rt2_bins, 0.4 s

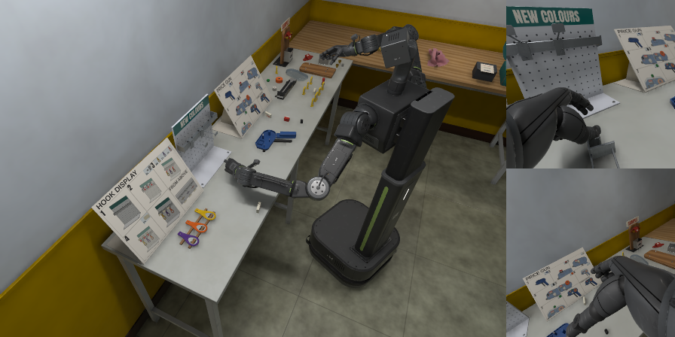R 431 -7 403, 28 79 -54, 93 -37 -7, 81, tips 13 -10 103, 18 89 104, 3 90 105, -11 90 102, -24 88 86. L 413 574 60, 41 -47 -78, -91 -30 -30, 31, tips 13 -31 104, 18 -74 106, 3 -75 105, -7 -28 56, -17 -29 51. Base. Camera -505 1230 1154, 55 -45 -70, -64 -77 0

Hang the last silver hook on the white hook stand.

0 128 128 128 128 128 128 0 128 128 128 128 128 128 128 128 128 128 128 128 128 128 128 118 137 124 119 128 133 156 128 128 128 128 128 128 128 128 128 128 128 128 128 128 128 128 128 128
